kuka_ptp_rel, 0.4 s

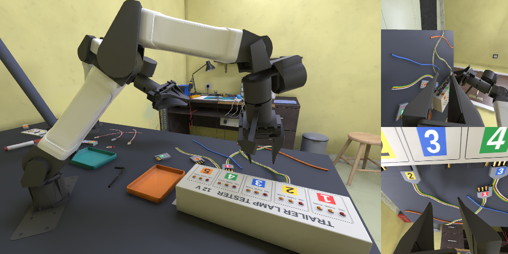R joints -13 42 59 63 76 -64, 545 -411 69, 31 17 -94, -77 62 -15, 49. L joints 50 16 108 -7 98 -102, 459 -74 171, 67 -58 -45, 15 -50 86, 25. Camera 254 -734 279, 31 91 -30, 95 -33 -2

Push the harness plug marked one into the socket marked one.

R: PTP_REL {A1 5.57, A2 -5.50, A3 11.85, A4 -1.93, A5 -4.12, A6 -0.14}
L: PTP_REL {A1 0.23, A2 1.89, A3 -0.98, A4 -1.50, A5 0.24, A6 -0.48}
